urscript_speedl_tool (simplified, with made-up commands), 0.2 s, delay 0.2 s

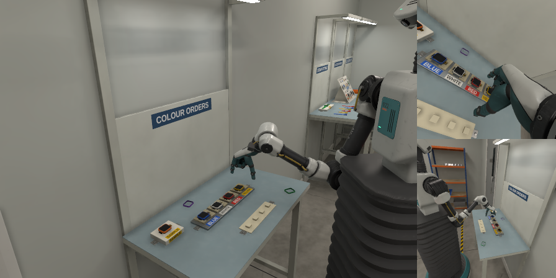R 128 532 1073, 0 100 0, -80 0 60, 62, tips 15 -5 124, 15 99 126, 6 43 75, -10 41 66, -21 39 60. Base. Camera 694, -1 33 95, 100 4 0

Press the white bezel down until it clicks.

halt
